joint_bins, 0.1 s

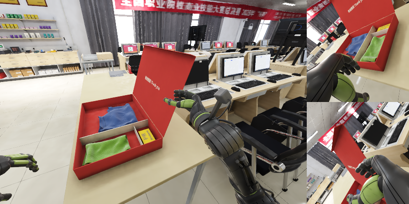R joints 35 27 -18 141 5 -79 120, 494 -145 345, 73 69 -2, 69 -73 0, 57, tips 15 11 125, 21 82 125, 4 83 125, -12 82 121, -27 84 109. L joints 83 110 -81 132 102 -39 -12, 355 352 168, 23 -11 -97, -84 47 -26, 59, tips 15 -10 125, 21 -84 126, 4 -84 125, -12 -85 121, -27 -87 109. Torso joints 336. Base. Head -9 30. Camera 110 -12 550, 86 -13 -50, -15 -99 0

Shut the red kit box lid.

123 127 132 127 122 134 136 135 128 128 128 128 128 128 128 125 128 128 128 128 128 128 128 131 130 122 128 125 130 127 160 128 128 128 128 128 128 128 128 128 128 128 128 128 128 128 130 128 128 128 128 128
